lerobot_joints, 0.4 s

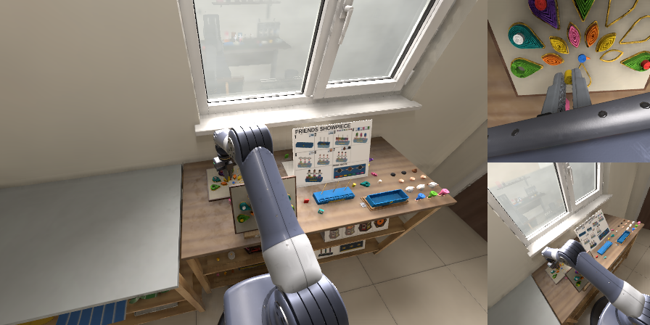R joints -11 67 51 -1 67 -5, 636 107 76, -9 -3 -100, 27 -96 1, 12. Torso joints 497. Base. Camera 22 140 785, 69 -12 -71, -17 -98 0
{"j1.pos": -10.7, "j2.pos": 66.7, "j3.pos": 51.3, "j4.pos": -0.8, "j5.pos": 67.2, "j6.pos": -4.7, "grip.pos": 11, "t1.pos": 497.0, "forward.pos": 0.0, "left.pos": 0.0, "turn_left.pos": 0.0}

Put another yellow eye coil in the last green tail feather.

{"j1.pos": -17.7, "j2.pos": 70.8, "j3.pos": 45.0, "j4.pos": 0.3, "j5.pos": 71.5, "j6.pos": 1.4, "grip.pos": 7, "t1.pos": 497.0, "forward.pos": 0.0, "left.pos": 0.0, "turn_left.pos": 0.0}
